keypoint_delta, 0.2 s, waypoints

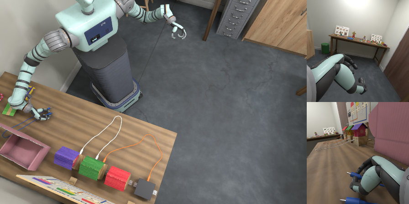R -666 1197 408, 73 64 24, 32 -1 -95, 3, tips 15 26 90, 16 45 92, 5 38 58. L 167 1008 862, -5 53 -85, -100 0 5, 17, tips 14 -19 90, 14 -60 92, 5 -37 63. Base. Camera 1210, 0 92 38, 100 0 0

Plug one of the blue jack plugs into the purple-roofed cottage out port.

R500483500501499495499499503t500506496i502491494m500500498 L500500500496500500505500500t500501500i500500500m500500501 B500500500
